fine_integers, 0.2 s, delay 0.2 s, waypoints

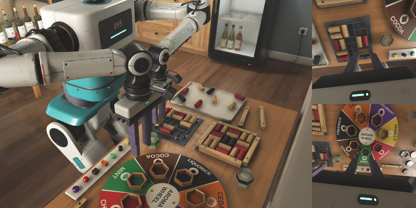R 400 -300 167, 0 0 -100, -17 -99 0, 40. L 317 -25 59, 0 0 -100, -8 -100 0, 44. Base. Camera 688 -774 668, -38 75 -55, 89 45 -1
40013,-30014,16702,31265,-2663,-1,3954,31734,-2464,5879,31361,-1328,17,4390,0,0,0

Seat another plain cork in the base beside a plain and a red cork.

40044,-29952,16766,31267,-2665,-3,3954,31734,-2464,4379,31363,-1352,15,3690,0,-6,-3
